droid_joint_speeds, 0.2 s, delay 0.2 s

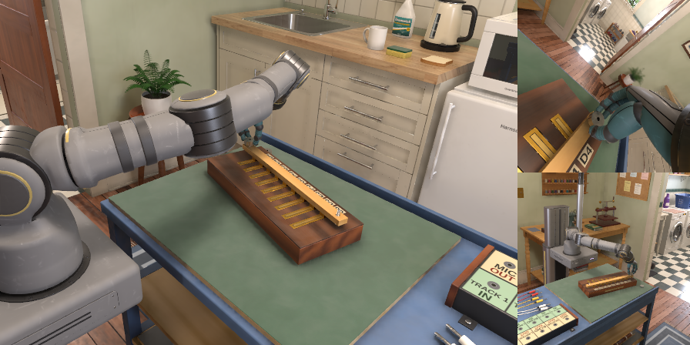R joints 31 80 82 56 -44 72 -66, 594 97 96, 1 -1 -100, 10 100 -1, 23, tips 13 20 104, 20 56 105, 5 55 106. Torso joints 567. Base. Camera -71 -576 540, 63 60 -49, 71 -70 5

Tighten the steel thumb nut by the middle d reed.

[0.14, -0.03, -0.01, 0.24, 0.01, -0.19, 0.20, 0.94, 0.002, 0.040, -0.014, -0.002, -0.028, -0.005, 0.000, -0.016, -0.008, 0.000, 0.000, 0.000, 0.00]
